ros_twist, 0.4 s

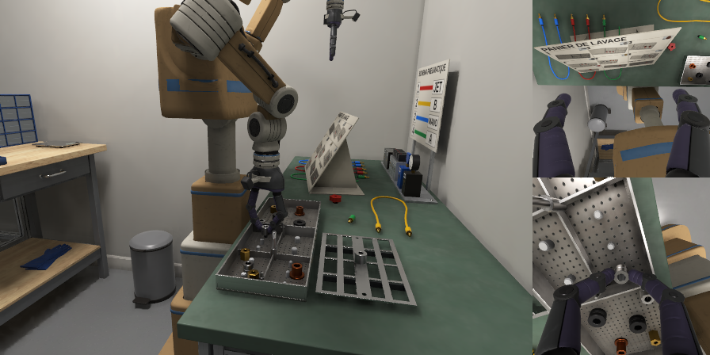R 226 -395 913, 0 0 -100, -90 43 0, 14, tips 0 -16 146, 0 15 146. L 374 166 1357, 0 0 -100, 0 -100 0, 126, tips 0 75 146, 0 -74 147. Base. Camera 340 -1101 1218, -15 96 -25, 99 16 1

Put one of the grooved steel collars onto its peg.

right_twist: {linear: {x: 0.000, y: 0.000, z: -0.014}, angular: {x: 0.00, y: 0.00, z: 0.00}}
right_gripper: {position: 0.014}
right_thumb: {thumb_x: 0.000, thumb_y: -0.021, thumb_z: 0.006}
right_index: {index_x: 0.000, index_y: 0.030, index_z: 0.010}
left_twist: {linear: {x: 0.000, y: 0.000, z: 0.000}, angular: {x: 0.00, y: 0.00, z: 0.00}}
left_gripper: {position: 0.126}
left_thumb: {thumb_x: 0.000, thumb_y: 0.000, thumb_z: 0.000}
left_index: {index_x: 0.000, index_y: 0.000, index_z: 0.000}
cmd_vel: {linear: {x: 0.000, y: 0.000}, angular: {z: 0.000}}
